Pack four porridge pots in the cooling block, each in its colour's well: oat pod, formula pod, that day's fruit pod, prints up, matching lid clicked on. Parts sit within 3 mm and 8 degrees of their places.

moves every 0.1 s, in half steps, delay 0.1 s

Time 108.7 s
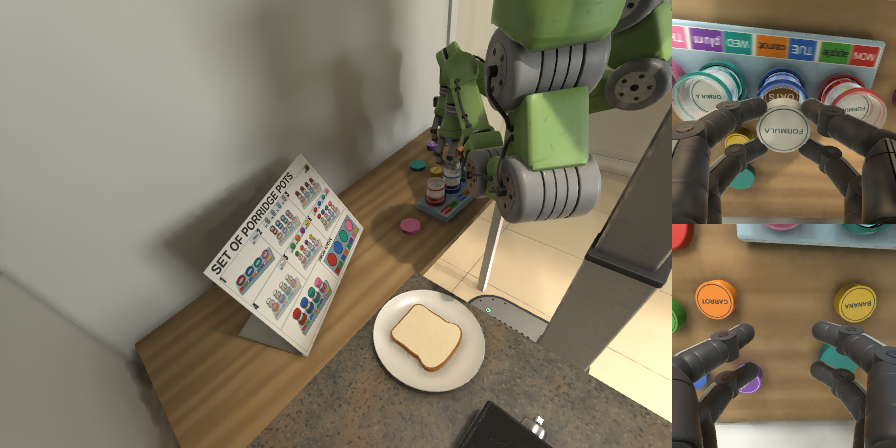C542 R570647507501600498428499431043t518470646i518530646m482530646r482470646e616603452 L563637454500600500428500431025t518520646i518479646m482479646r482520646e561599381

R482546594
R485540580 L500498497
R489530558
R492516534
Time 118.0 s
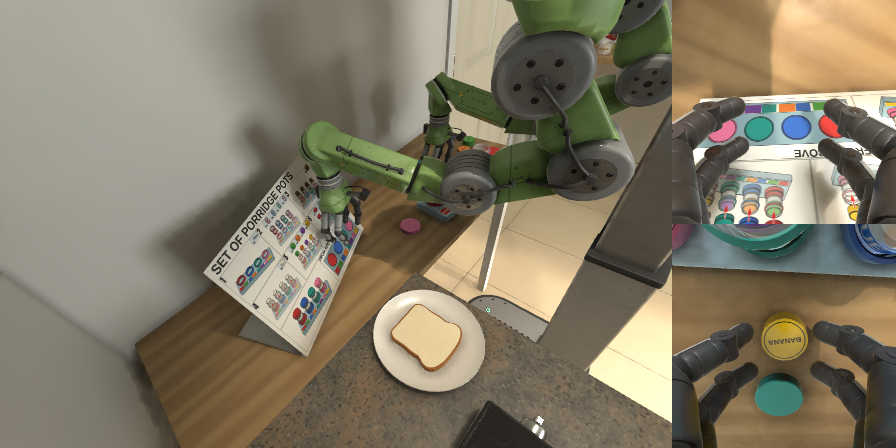C542 R559658483500600500428500430044t519470646i518530646m482530646r482470646e622609440 L479641398506600497457500410060t519538646i518462646m482463646r482538646e545595371

R501528499t500507500i500492500m500492500r500508500
R501522499t500501500i500498500m500498500r500502500
R501514499t500504499i500492498m500492498r500508498
Rt500502500i500498500m500498500r500503500
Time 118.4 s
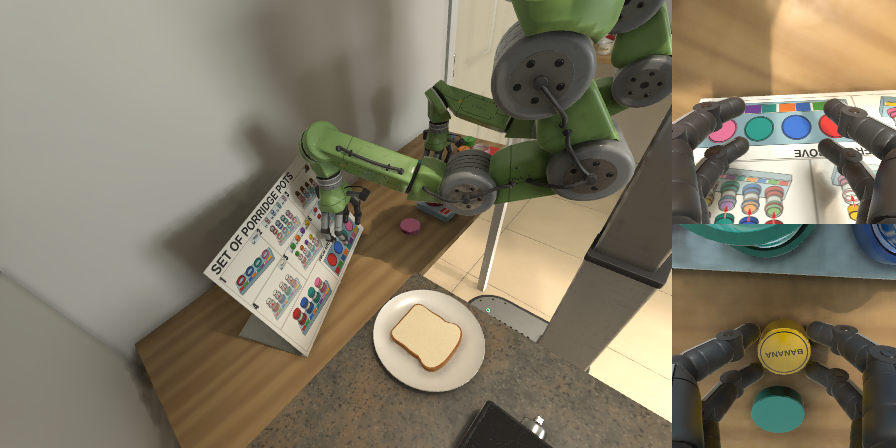C542 R559663483500600500428500430035t519474646i518525646m482525646r482475646e622611440 L479641399506600497457500410060t519538646i518462646m482463646r482538646e545595371

R503502500t500503501i500497501m500497501r500504501
Rt500503501i500498501m500498501r500502501
Rt500503501
R501496499t500502499i500495499m500495499r500505498
R501484499t500506498i500490497m500490497r500511497
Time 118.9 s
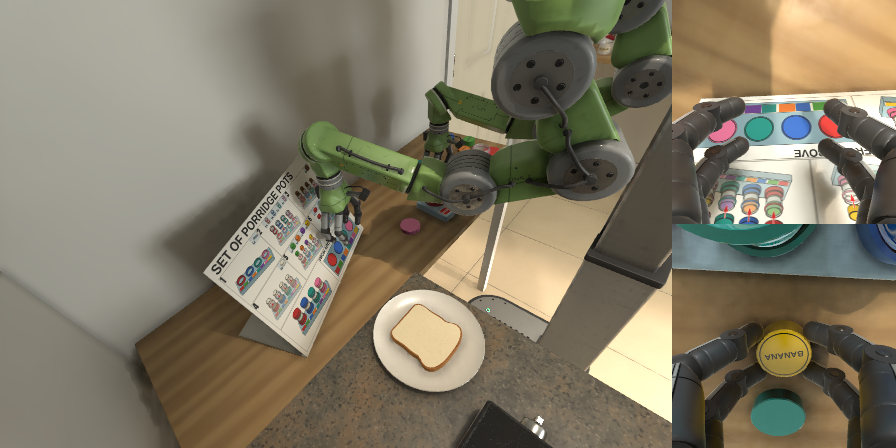C542 R559664483500600500428500430029t519478647i518522646m482522646r482478647e622611440 L479641398506600497457500410060t519538646i518462646m482463646r482538646e545595371

R503468500t500508496i500487495m500487495r500514495
R508440500t500508497
R517416497i500488496m500489496r500513495
R535406495t499508498i500487496m500488497r500515495
